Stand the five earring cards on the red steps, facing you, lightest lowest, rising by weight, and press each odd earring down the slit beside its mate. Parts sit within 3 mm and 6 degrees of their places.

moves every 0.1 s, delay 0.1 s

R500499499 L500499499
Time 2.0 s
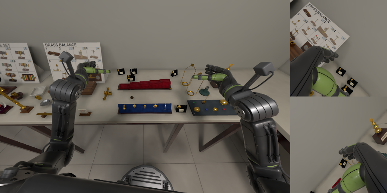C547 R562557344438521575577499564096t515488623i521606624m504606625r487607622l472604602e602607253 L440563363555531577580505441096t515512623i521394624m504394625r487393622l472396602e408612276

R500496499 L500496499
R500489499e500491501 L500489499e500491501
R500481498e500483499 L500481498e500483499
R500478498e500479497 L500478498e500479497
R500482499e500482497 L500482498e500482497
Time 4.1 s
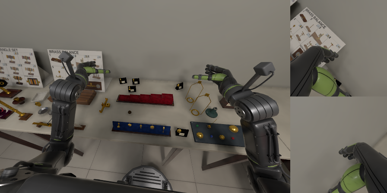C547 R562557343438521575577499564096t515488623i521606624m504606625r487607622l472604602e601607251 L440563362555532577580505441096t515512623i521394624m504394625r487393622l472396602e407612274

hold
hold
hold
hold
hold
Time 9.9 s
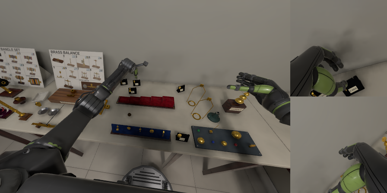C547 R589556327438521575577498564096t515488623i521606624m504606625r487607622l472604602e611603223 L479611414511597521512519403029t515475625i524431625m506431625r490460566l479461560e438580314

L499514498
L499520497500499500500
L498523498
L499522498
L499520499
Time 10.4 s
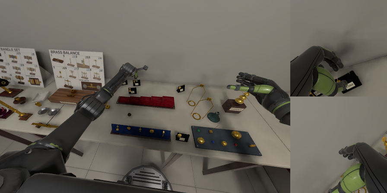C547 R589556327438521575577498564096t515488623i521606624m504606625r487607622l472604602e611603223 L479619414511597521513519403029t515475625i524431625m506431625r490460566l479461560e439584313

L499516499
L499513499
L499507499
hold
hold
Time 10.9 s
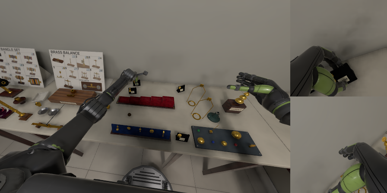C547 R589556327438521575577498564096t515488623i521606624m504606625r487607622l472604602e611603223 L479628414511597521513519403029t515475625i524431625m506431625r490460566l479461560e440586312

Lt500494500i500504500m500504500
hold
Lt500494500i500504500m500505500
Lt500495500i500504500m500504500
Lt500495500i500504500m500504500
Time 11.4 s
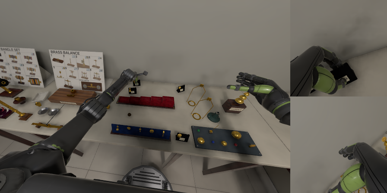C547 R589556327438521575577498564096t515488623i521606624m504606625r487607622l472604602e611603223 L478628414511597521513519403018t515469625i524436625m506436625r490460566l479461560e440586312

Lt500495500i500505500m500505500
Lt500495500i500505500m500505500
Lt500495500i500505500m500505500
Lt500497499i500501500m500501500
Lt501493497i499502499m500502498r500500499l500500499
Lt501488495i499504498m500504497r500500497l500500497
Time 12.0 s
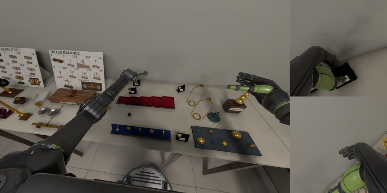C547 R589556327438521575577498564096t515488623i521606624m504606625r487607622l472604602e611603223 L478628414511597521513519403008t515464625i524441626m506441626r490460566l479461560e440586312

Li499505498l501500497
Li499506498m500505498r500500497
Lr500500497l501499498
Ll500500498
Lr500500497l500500498
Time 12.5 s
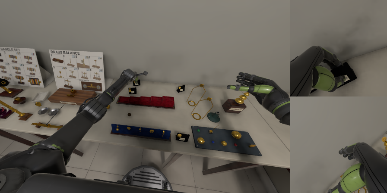C547 R589556327438521575577498564096t515488623i521606624m504606625r487607622l472604602e611603223 L478628414511597521513519403007t515462624i523441625m507441625r490460562l479461556e440586312

Lr500500497l500500498
L499498499
L499489499r500499498l500499498
L499477498
L499462498
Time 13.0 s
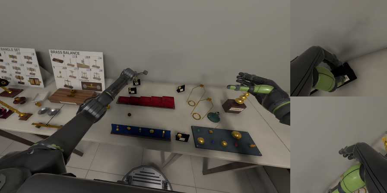C547 R589556327438521575577498564096t515488623i521606624m504606625r487607622l472604602e611603223 L479625414511597521513519403006t515462624i523442625m507441625r491459558l479460552e440586312

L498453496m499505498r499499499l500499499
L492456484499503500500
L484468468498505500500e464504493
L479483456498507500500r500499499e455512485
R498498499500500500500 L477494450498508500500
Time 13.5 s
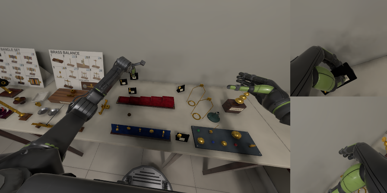C547 R589556327438521575577499564096t515488623i521606624m504606625r487607622l472604602e610603223 L474605405512597520509519402006t515463624i523442625m506441625r490458557l478459551e430584312

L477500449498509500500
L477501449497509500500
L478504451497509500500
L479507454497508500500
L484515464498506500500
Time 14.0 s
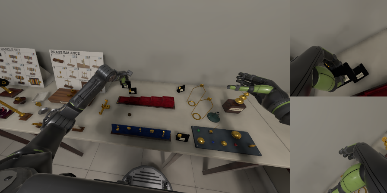C547 R589556327438521575577499564096t515488623i521606624m504606625r487607622l472604602e611603223 L463606379514598515494516401006t515463624i523442625m506441625r490458556l478459551e407591299

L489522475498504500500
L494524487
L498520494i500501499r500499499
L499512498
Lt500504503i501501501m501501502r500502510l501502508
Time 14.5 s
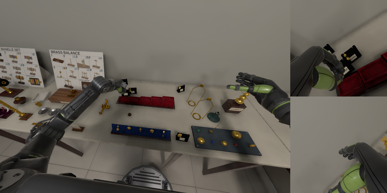C547 R589556328438521575577499564096t515488623i521606624m504606625r487607622l472604602e611603223 L460616370515598512489514402000t515455621i523445624m506445623r490457556l478459551e399596288

Li501500502
Lt500502502i500502501m500502501
L499497501t500510500i500492500m500491500
L499491508t500517500i500486500m500485500
L499485515
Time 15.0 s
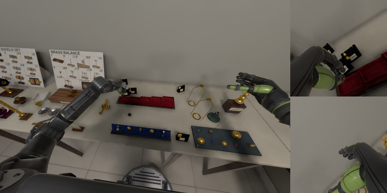C547 R589556328438521575577499564096t515488623i521606624m504606625r487607622l472604602e611603223 L459616371515598512489514402007t515463624i524441625m506441625r490459566l479461559e399596288

L499485519498499500500
L499489519495498500500
L499494515493497500500
L499497512492496500500
L499500509491495500500
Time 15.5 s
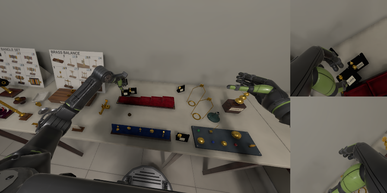C547 R589556328438521575577499564096t515488623i521606624m504606625r487607622l472604602e611603223 L459611380515599504492505400029t515475624i524431626m506431625r490459566l479461559e404591296

L499501509491495500500
L499502509490495500500
L499502509490496500500
L499502510491496500500
L499502510491495500500
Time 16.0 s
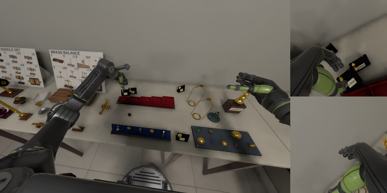C547 R589556327438521575577499564096t515488623i521606624m504606625r487607622l472604602e611603223 L459612384515598488501487401029t515475624i524431626m506431625r490459566l479461559e412587304

L499502510491495500500
L499502510491495501500
L498503510491495501500
L498503509491496500500
L499503509491496500500
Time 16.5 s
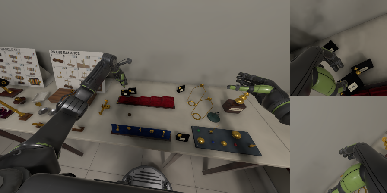C547 R589556327438521575577499564096t515488623i521606624m504606625r487607622l472604602e611603223 L458614389517594472510470405029t515475624i524431626m506431625r490459566l479461559e422580311

L499502509491496500500
L499501508492496500500
L499501506494497500500
hold
hold
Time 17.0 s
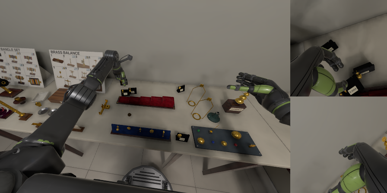C547 R589556327438521575577499564096t515488623i521606624m504606625r487607622l472604602e611603223 L458615393519589459516456412029t515475624i524431626m506431625r490459566l479461559e433570317

hold
hold
hold
hold
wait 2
L500502496499498502500
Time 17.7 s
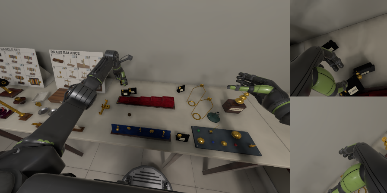C547 R589556327438521575577499564096t515488623i521606624m504606625r487607622l472604602e611603223 L458615393519589460516457411029t515475624i524431626m506431625r490459566l479461559e433569317

L500504494498497504500
L501505493497497505500
L501505492497496505500
L501505492497496504500
L500506492497497504500
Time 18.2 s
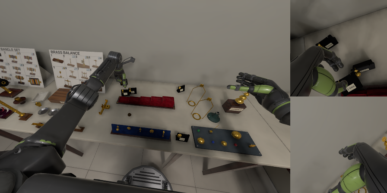C547 R589556327438521575577499564096t515488623i521606624m504606625r487607622l472604602e611603223 L459618390515589457524454414029t515475624i524431626m506431625r490459566l479461559e435571317

L500508491
L500509490
L499510489
L499509489
L499509489
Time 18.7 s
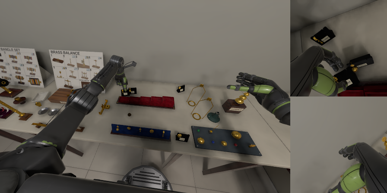C547 R589556327438521575577499564096t515488623i521606624m504606625r487607622l472604602e611603223 L459623386513588455527453416029t515475624i524431626m506431625r490459566l479461559e433575316

L500507491
L500504494
hold
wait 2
Lt500495500i500506500m500505500
hold
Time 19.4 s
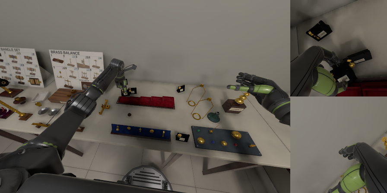C547 R589556327438521575577499564096t515488623i521606624m504606625r487607622l472604602e611603223 L459626383513588455527453416029t515475624i524431626m506431625r490459566l479461559e430580314

Lt500495500i500506500m500505500
Lt500496500i500506500m500505500
Lt500497500i500506500m500505500
Lt500496500i500506500m500505500
Lt500496500i500506500m500505500
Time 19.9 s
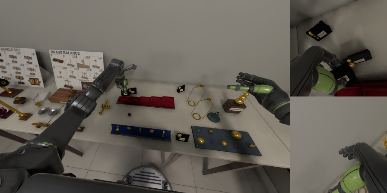C547 R589556327438521575577499564096t515488623i521606624m504606625r487607622l472604602e611603223 L459626383513588455527453416013t515468624i524442626m506440625r490459566l479461559e430580314

Lt500496500i500507499m500505500
Lt500501500i500502499m500505500
Lt500498499i499503499m500501499
Lt500492498i499503499m500501499r500500499
Lt501487497i499505499m500502498r500500497l500500497
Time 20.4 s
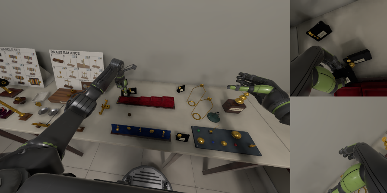C547 R589556327438521575577499564096t515488623i521606624m504606625r487607622l472604602e611603223 L459626383513588455527453416008t515468625i524446625m507445626r490459566l479461559e430580314

Lt501487496i499506498m499505498
Lr500500497
Lt501488496i498507497m499507497r500500497l501499498
Ll501499498
Li498506498r500500497l500499498
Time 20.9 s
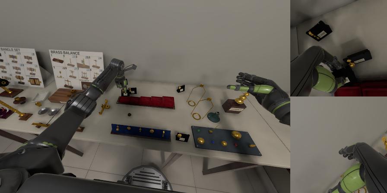C547 R589556327438521575577499564096t515488623i521606624m504606625r487607622l472604602e611603223 L459626383513588455527453416005t515465624i524447626m506445625r490459562l479460556e430580314

hold
Lr500499497l500500498
L497497498
L495492496r500499498l500499498
L494488494
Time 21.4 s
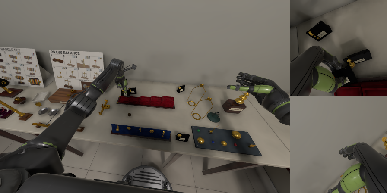C547 R589556327438521575577499564096t515488623i521606624m504606625r487607622l472604602e611603223 L459625383513588455527453416005t515465624i524447626m506445625r490459558l479459553e429580313

L495485494
L496482492m500505498r499499499l500500499
L498478490
L499482490502501500500
L500489492506503499500
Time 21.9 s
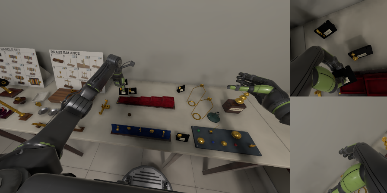C547 R589556327438521575577499564096t515488623i521606624m504606625r487607622l472604602e611603223 L457617380513588455527453416005t515465624i524447626m506445625r490458556l478459551e426579313

L500495493509505499500
L499496493510506499500e481508490
L500497493510506498500
L500497493510506498500
L500497493510506498500
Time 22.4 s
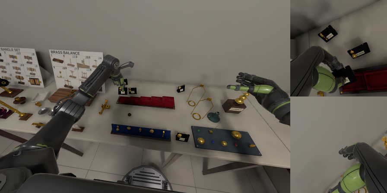C547 R589556327438521575577499564096t515488623i521606624m504606625r487607622l472604602e611603223 L458614377512594469519467408005t515465624i524447626m506445625r490458556l478459551e417584308

L500498493510506499500
L500498493510505499500
L500498493510505498500
L500498493510506498500
L500498493510506498500
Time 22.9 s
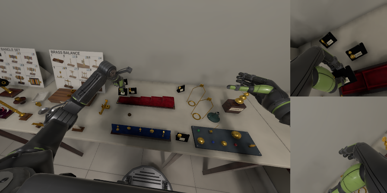C547 R589556327438521575577499564096t515488623i521606624m504606625r487607622l472604602e611603223 L458614374511598486508485402005t515465624i524447626m506445625r490458556l478459551e409589301

L500498493510505499500
L500499492510505499500
L501499493510506498500t503488497m499506497r500499499
L500499494510506498500
L500500494510506498500
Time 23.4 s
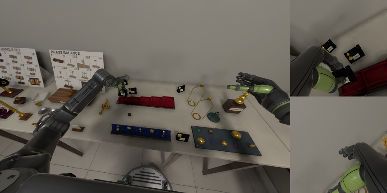C547 R589556328438521575577499564096t515488623i521606624m504606625r487607622l472604602e611603223 L459613372514599505496505400005t515465624i524447626m506445625r490457556l478459551e401593292

L499501494510505498500
L500503495508504499500
L500508495
L500509496501501500500
Lt501487496
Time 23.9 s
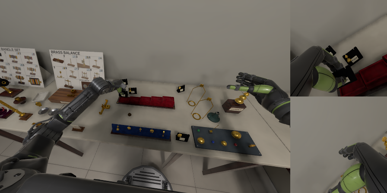C547 R589556328438521575577499564096t515488623i521606624m504606625r487607622l472604602e611603223 L459616370516597516489518402004t516465625i524447626m506445625r490457556l478459551e397596286

hold
hold
L499500500499500499500
L499501500497500498500
L499501500496500497500
